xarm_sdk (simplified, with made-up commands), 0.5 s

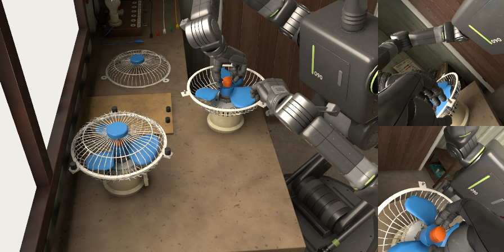R 389 -123 980, 0 0 -100, -99 -12 0, 36, tips 15 21 125, 24 72 125, 7 72 125, -10 40 66, -21 39 60. L 365 40 987, -9 -50 -86, 35 79 -50, 25, tips 15 -27 125, 21 -67 125, 5 -66 126, -12 -68 121, -27 -69 109. Base. Camera 997 760 1698, -37 -67 -64, -87 48 -1
right.set_servo_cartesian([388.8, -123.3, 979.7, -179.8, -0.2, -83.3])
right.set_gripper_position(320)
right.move_thumb(15.1, 21.0, 124.6)
right.move_index(23.7, 72.3, 125.1)
right.move_middle(6.6, 72.1, 125.0)
right.move_ring(-10.0, 40.0, 66.1)
right.move_little(-21.1, 39.3, 59.7)
left.set_servo_cartesian([364.9, 40.4, 986.9, -149.8, 6.1, 159.7])
left.set_gripper_position(218)
left.move_thumb(15.0, -26.9, 124.7)
left.move_index(21.4, -66.7, 125.1)
left.move_middle(4.5, -66.4, 125.8)
left.move_ring(-12.5, -67.6, 121.4)
left.move_little(-27.4, -69.4, 109.2)
base.move(0.0, 0.0, 0.0)

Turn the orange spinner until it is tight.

right.set_servo_cartesian([387.6, -123.3, 980.0, -179.8, 0.1, -101.7])
right.set_gripper_position(155)
right.move_thumb(15.6, 35.0, 122.3)
right.move_index(23.4, 64.2, 124.4)
right.move_middle(6.2, 63.9, 124.0)
right.move_ring(-10.0, 40.0, 64.1)
right.move_little(-21.1, 39.3, 57.8)
left.set_servo_cartesian([364.9, 40.9, 986.9, -149.8, 6.1, 159.7])
left.set_gripper_position(220)
left.move_thumb(14.9, -27.0, 124.7)
left.move_index(21.4, -66.9, 126.0)
left.move_ring(-13.0, -67.2, 121.4)
left.move_little(-27.7, -69.4, 109.0)
